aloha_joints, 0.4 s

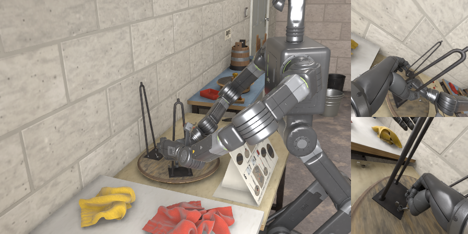R joints 37 29 -77 98 -8 -48 74, 461 -15 42, 26 18 -95, 91 29 30, 0, tips 21 44 80, 18 45 124, 6 44 75, -10 40 66, -22 39 60. L joints 81 54 -121 96 46 29 108, 452 105 218, -19 -95 -23, -98 19 4, 80, tips 15 1 124, 21 -94 125, 4 -94 126, -13 -95 122, -27 -95 107. Torso joints 331. Base. Camera 381 1360 818, 5 -93 -37, -100 -4 -4
[1.412, 0.938, -2.120, 1.682, 0.812, 0.510, 1.885, 0.83, 0.015, 0.001, 0.124, 0.021, -0.094, 0.125, 0.004, -0.094, 0.126, -0.013, -0.095, 0.122, -0.027, -0.095, 0.107, 0.647, 0.503, -1.348, 1.710, -0.143, -0.846, 1.291, 0.00, 0.021, 0.044, 0.080, 0.018, 0.045, 0.124, 0.006, 0.044, 0.075, -0.010, 0.040, 0.066, -0.022, 0.039, 0.060, 0.331, 0.000, 0.000, 0.000]

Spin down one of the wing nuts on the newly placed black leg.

[1.412, 0.938, -2.121, 1.682, 0.811, 0.510, 1.886, 0.83, 0.015, 0.001, 0.124, 0.021, -0.094, 0.125, 0.004, -0.094, 0.126, -0.013, -0.094, 0.122, -0.027, -0.095, 0.107, 0.656, 0.470, -1.347, 1.683, -0.138, -0.852, 1.283, 0.00, 0.022, 0.044, 0.081, 0.017, 0.050, 0.125, 0.006, 0.044, 0.074, -0.010, 0.040, 0.066, -0.022, 0.039, 0.060, 0.331, 0.000, 0.000, 0.000]
